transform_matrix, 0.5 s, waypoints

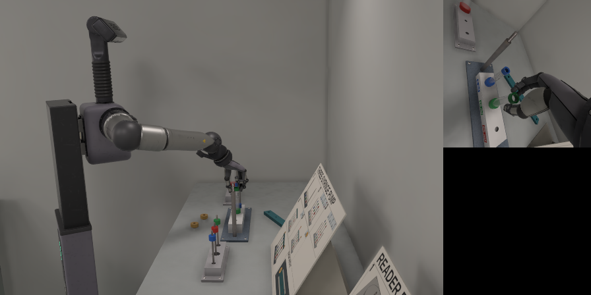R 406 -353 133, -2 0 -100, 99 12 -2, 25, tips 12 21 105, 20 58 105, 5 58 106, -9 34 55. Base. Camera -221 -1709 604, 39 90 -21, 91 -40 -4
matrix: -0.121 0.992 -0.021 0.406 0.993 0.121 0.001 -0.353 0.003 -0.021 -1.000 0.133; gripper: 0.025; thumb: 0.012 0.021 0.105; index: 0.020 0.058 0.105; middle: 0.005 0.058 0.106; ring: -0.009 0.034 0.055
base: 0.000 0.000 0.000

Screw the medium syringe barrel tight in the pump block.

matrix: -0.924 0.382 -0.006 0.409 0.382 0.924 0.000 -0.354 0.005 -0.002 -1.000 0.134
